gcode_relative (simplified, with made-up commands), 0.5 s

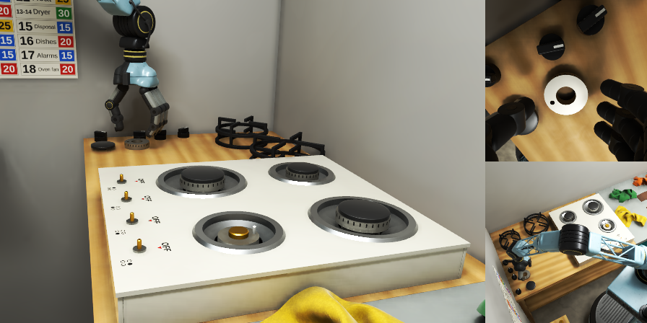R 676 435 62, 0 0 -100, 64 -77 0, 78, tips 0 -52 176, 30 50 178, 0 50 178, -30 50 178. Camera 110 -737 365, 60 74 -30, 78 -62 4

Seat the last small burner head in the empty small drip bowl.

G91 G1 X0.4 Y0.6 Z-34.5 A0.0 B0.0 C0.0 S70.3
M100 (thumb) 0.0 5.4 0.0
M100 (index) 0.0 -4.8 -0.7
M100 (middle) 0.0 -4.6 0.0
M100 (ring) 0.0 -5.4 0.0
